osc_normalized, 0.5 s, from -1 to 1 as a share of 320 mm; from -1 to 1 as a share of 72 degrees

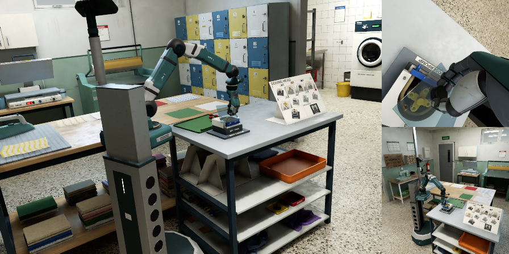R 518 -225 151, 23 56 -79, -42 -68 -60, 22, tips 15 28 124, 24 64 125, 6 65 125. Base. Camera -1038 -1169 624, 74 60 -29, 61 -79 -8

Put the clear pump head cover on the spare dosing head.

[0.029, 0.050, -0.002, 0.001, 0.203, -0.382, 0.85, 0.000, 0.000, 0.000, 0.000, 0.000, 0.000, 0.000, 0.000, 0.000, 0.000, 0.000, 0.000]
